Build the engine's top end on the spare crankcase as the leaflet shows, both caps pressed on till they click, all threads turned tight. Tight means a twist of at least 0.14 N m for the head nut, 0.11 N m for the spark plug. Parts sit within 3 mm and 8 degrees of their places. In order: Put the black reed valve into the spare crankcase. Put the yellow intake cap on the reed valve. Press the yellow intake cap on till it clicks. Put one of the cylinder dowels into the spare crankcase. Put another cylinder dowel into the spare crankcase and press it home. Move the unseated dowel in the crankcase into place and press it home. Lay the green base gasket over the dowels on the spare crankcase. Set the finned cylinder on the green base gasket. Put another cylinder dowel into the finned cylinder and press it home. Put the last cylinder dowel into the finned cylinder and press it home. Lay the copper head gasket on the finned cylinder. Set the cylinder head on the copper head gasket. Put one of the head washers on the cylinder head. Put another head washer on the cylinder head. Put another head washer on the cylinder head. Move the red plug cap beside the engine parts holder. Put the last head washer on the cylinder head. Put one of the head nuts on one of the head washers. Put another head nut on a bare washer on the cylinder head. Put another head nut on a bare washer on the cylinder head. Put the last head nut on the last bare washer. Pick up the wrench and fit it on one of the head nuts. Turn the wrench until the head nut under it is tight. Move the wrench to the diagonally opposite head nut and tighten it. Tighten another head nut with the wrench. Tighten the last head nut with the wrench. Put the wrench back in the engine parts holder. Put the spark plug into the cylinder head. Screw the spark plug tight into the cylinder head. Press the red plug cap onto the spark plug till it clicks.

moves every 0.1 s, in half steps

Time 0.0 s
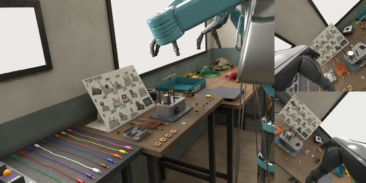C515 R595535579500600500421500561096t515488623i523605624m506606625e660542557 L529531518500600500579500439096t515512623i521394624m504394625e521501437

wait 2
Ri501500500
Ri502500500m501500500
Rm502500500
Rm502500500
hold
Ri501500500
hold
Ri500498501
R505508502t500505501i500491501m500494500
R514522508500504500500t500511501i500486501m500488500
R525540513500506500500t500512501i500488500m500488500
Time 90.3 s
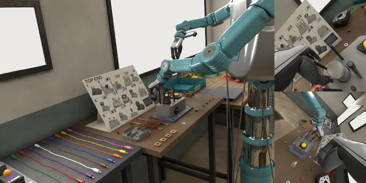C515 R557555617500600500432500427000t511545617i520542622m507549625e634500670 L516599560500600500579500438039t515490624i515416625m506456575e574536485

Rt505517490i501495498m497488493 L497500501
Rt504510494i502498500m497492495
Rt502503497i502501500m496495497
Rt501496500i502506502m497499500
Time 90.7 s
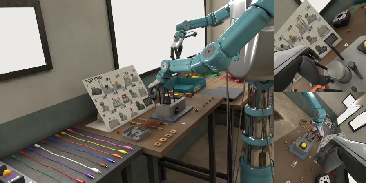C515 R557555617500600500432500427000t512543617i524543623m503549624e634500670 L516599561500600500579500438039t515490624i515416625m506456575e574536486

Rt501489502i503509503m502503502 L500502500
Rt501490503i503509503 L499508502
Rt501496502i502505502m501500500 L499510502
Rt503520492i497492497m500489493
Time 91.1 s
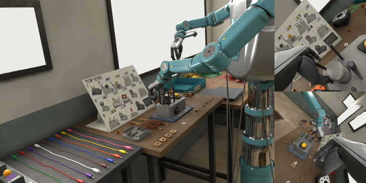C515 R557555617500600500432500427000t513535619i526549625m505550626e634500670 L516600561500600500579500438039t515491624i515416625m506456575e574536486

Rt507539479i494482490m498479485 L500502500
Rt507539476i492480488m498480485
Rt505528483i495485491m499485490
Rt503520487i498485492m498488492
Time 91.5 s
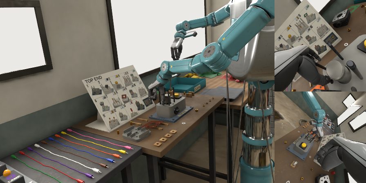C515 R557555617500600500432500427000t515548617i522548625m506545622e634500670 L516600561500600500579500438039t515491624i515416625m506456575e574536486

Rt501513491i498489495m498491495 L499506502
Rt500507494i501491497m498495497 L499510502t500500501
Rt498501498i502495498m498499500 L499510502
Rt497493501i499502501m499502502
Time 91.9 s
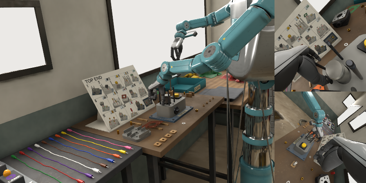C515 R557555617499600500432500427000t515547615i526547624m504545622e634500670 L516601561500600501578501438040t515491625i515416625m506456575e574536487

Rt498486504i501506502m502506504
Rt497486504i501506502m501506503
Ri500502500
Rt501512496i497492497m499494496 L498510499
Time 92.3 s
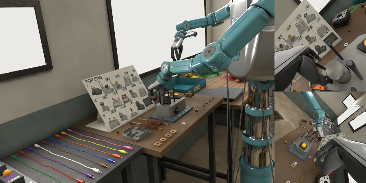C515 R557555617499600500432500427002t513533619i525550626m505550626e634500670 L516601561500600501578501438040t515491625i515416625m506456575e574536487

Rt505533485i494482492m498483489 L497516501
Rt508543474i493480487m498478483 L499520502
Rt506532481i496484490m498483488
Rt505525485i500486492m497487491
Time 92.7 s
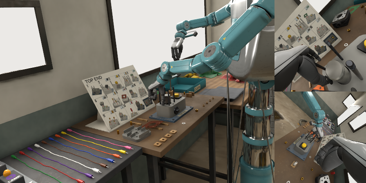C515 R557555617499600500432500427000t514544618i521545623m506547623e634500670 L516601561500600501578501438041t514492625i515416625m506456575e574536487

Rt503518489i500492496m497490494 Lt501498500
Rt502511493i501495498m497494496
Rt500504497i502499500m496497499 Lt502498500
Rt499496500i501505502m498500501 L500524500
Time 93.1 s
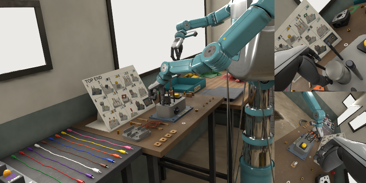C515 R557555617499600500432500427000t514545616i525546624m503546623e634500670 L516601561500600501578501438041t514492624i515416625m506456575e574536487

Rt498487504i501507503m502505504 L499528502t502497500
Rt498488504i501506502m502505503 L501530503
Rt499496502i499501500m501501500
Rt503521492i496488495m500489492 Lt503496501
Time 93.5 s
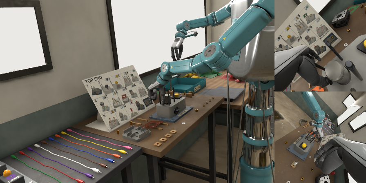C515 R557554616499600500432500427000t513535620i525550625m505549625e634500670 L516601562500600501578501438041t513493623i515416625m506456575e574536488

Rt507539479i493479489m498480486 Lt504495501
Rt507538476i493480488m497481486
Rt505528483i495487493m496485490 L499530502t505494501
Rt504522487i498490495m497488492 L500534504
